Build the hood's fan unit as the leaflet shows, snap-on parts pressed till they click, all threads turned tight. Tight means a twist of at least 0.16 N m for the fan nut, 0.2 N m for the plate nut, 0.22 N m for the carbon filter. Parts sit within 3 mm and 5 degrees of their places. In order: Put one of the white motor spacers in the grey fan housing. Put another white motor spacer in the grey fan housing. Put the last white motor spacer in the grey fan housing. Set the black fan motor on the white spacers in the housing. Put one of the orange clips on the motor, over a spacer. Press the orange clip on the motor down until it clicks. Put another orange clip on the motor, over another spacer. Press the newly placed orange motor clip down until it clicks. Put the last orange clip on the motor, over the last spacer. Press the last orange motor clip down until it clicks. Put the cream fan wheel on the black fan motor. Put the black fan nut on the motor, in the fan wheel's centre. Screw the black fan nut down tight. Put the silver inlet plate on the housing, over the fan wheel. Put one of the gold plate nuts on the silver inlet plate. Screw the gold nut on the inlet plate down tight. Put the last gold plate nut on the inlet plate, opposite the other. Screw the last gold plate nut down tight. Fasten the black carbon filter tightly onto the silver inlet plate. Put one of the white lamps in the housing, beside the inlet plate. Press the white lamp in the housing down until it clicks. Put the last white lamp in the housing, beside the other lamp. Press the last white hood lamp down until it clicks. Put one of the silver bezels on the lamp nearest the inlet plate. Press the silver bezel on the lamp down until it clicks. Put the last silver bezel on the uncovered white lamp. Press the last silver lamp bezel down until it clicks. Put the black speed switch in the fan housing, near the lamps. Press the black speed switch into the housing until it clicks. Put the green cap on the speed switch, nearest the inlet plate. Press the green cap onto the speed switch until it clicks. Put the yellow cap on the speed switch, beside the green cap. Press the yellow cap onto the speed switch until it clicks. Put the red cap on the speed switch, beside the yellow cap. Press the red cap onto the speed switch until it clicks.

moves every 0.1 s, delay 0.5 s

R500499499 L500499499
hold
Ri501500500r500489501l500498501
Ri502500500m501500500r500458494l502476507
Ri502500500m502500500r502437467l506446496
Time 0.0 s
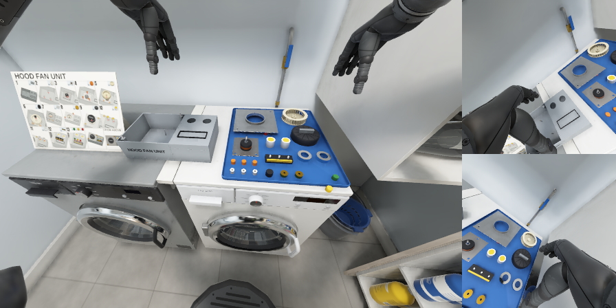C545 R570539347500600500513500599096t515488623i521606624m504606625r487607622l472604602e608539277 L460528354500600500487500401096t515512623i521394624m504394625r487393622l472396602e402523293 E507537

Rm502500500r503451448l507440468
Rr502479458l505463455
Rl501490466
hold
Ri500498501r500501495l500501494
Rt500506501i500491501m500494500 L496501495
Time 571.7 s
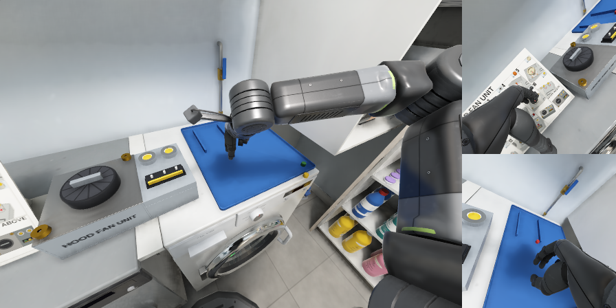C542 R507582337498600502502498600016t515533623i524564625m506564625r490540565l478539559e587523310 L378565256500600500525500403096t515512623i521394624m504394625r487393622l472396602e375562170 E480535

R534507510500521499500
R533508510500520499500
R534508510499521500500
R534508510500521500500e510506496
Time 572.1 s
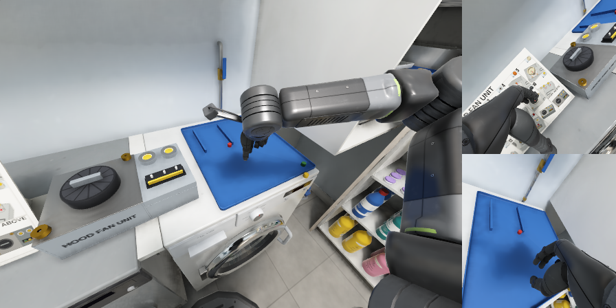C542 R520585341498600502530499596022t515528624i524565626m506565626r490540566l478539560e592525308 L378564256500600500525500403096t515512623i521394624m504394625r487393622l472396602e375562170 E480535

R534507510500521500500e510504495
R533507510500520500500
R533508509499521500500
R534508509499521499500
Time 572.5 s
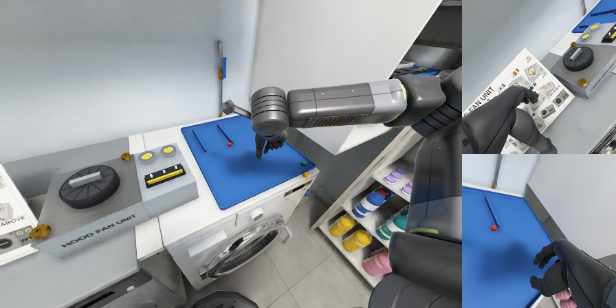C542 R533588345499600502555499584023t515528624i524565626m506565626r490540566l478539560e596528307 L378564256500600500525500403096t515512623i521394624m504394625r487393622l472396602e375562170 E480535

R534508510499521499500
R533507510500520500500
R533508509500521500500
R533508509500521500500e506505497
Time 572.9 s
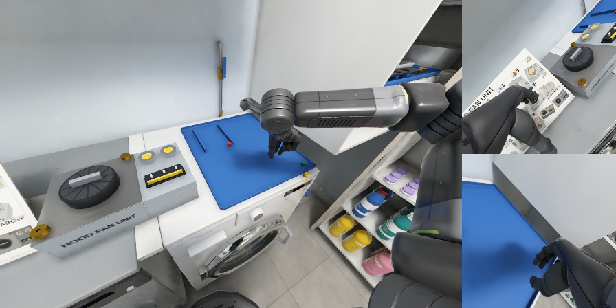C542 R547591349499600501578500562023t515528624i524565626m506565626r490540566l478539560e600530305 L378564256500600500525500403096t515512623i521394624m504394625r487393622l472396602e375562170 E480535

R533508509500521500500
R533507510500520500500
R533507509500520500500
R529506509500518500500
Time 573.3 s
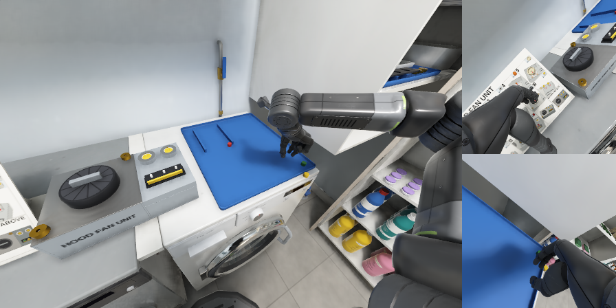C542 R558594352500600500591500542023t515528624i524565626m506565626r490540566l478539560e604534304 L378564256500600500525500403096t515512623i521394624m504394625r487393622l472396602e375562170 E480535

R524506507500515500500
R515507504500509500500
R508508502500505500500
R502506501
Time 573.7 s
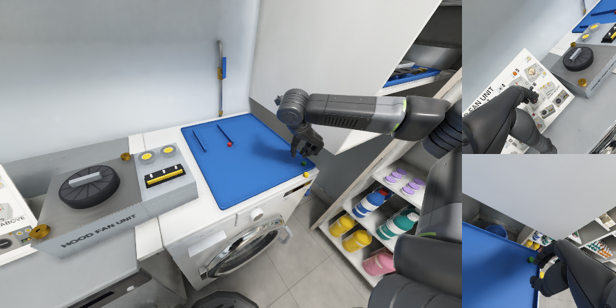C542 R572597356500600500599500512023t515528624i524565626m506565626r490540566l478539560e606537303 L378564256500600500525500403096t515512623i521394624m504394625r487393622l472396602e375562170 E480535

R500503500
R500501500
hold
hold
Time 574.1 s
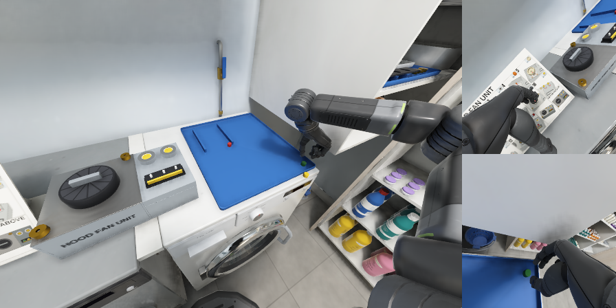C542 R579600358499600500600501497023t515528624i524565626m506565626r490540566l478539560e607539303 L378564256500600500525500403096t515512623i521394624m504394625r487393622l472396602e375562170 E480535

hold
hold
hold
hold
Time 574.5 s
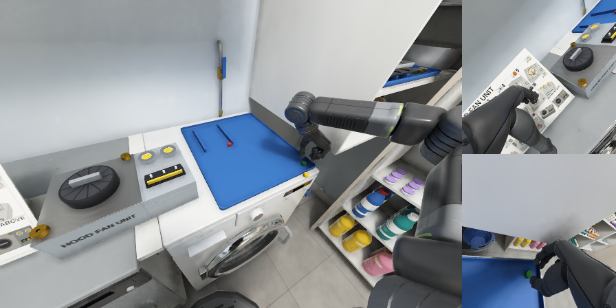C542 R579602358499600500600501496023t515528624i524565626m506565626r490540566l478539560e607539303 L378564256500600500525500403096t515512623i521394624m504394625r487393622l472396602e375562170 E480535

hold
R499499500500496500500
R499499500500493500500
R499499499500492500500e503496496
R500499499500493500500
R499499500500494499500
hold
R500499500500498500500
